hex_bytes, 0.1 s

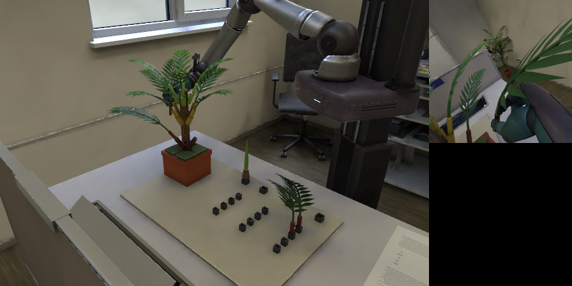R -168 428 1186, -5 46 -88, -100 -2 5, 1, tips 16 35 124, 16 57 125, 7 45 62, -10 43 56, -22 42 51. Base. Camera 673, 0 45 89, 100 1 0

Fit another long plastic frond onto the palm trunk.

7D477C8AE85B843802FFF800800800800800800800800800800800800800800800800800800
